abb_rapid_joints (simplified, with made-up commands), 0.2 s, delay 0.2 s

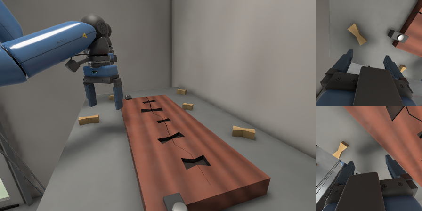R joints -29 9 102 0 -111 -16, 434 -22 60, 0 0 -100, 70 -71 0, 94. L joints 11 15 99 0 -114 -11, 507 301 90, 0 0 -100, 0 -100 0, 94. Torso joints 755. Base. Camera 378 -546 228, 40 85 -34, 90 -44 -3
T_ROB_R: MoveAbsJ [-28.7,9.0,101.7,-0.1,-110.7,-15.7], v10, fine, tool0;
T_ROB_R: g_MoveTo 94.0;
T_ROB_L: MoveAbsJ [11.3,15.0,98.8,0.0,-113.9,-11.3], v10, fine, tool0;
T_ROB_L: g_MoveTo 94.0;
Set_torso [755.0];
Set_base [0.0,0.0,0.0];

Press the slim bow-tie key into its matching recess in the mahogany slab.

T_ROB_R: MoveAbsJ [-37.0,8.8,98.8,-0.2,-107.6,-25.1], v200, fine, tool0;
